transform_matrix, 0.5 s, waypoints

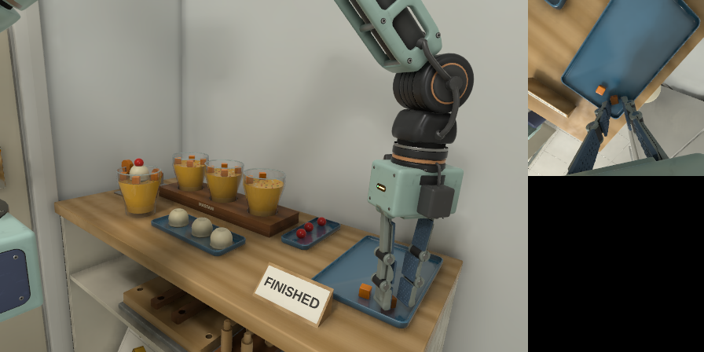R 450 -343 35, 0 0 -100, 80 -59 0, 26. Base. Camera -2 -445 298, 77 59 -25, 62 -78 6
matrix: 0.594 0.804 0.002 0.450 0.804 -0.594 -0.002 -0.343 0.000 0.002 -1.000 0.035; gripper: 0.026
base: 0.000 0.000 0.000

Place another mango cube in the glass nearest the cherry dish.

matrix: 0.594 0.804 0.002 0.450 0.804 -0.594 -0.002 -0.344 0.000 0.003 -1.000 0.035; gripper: 0.013
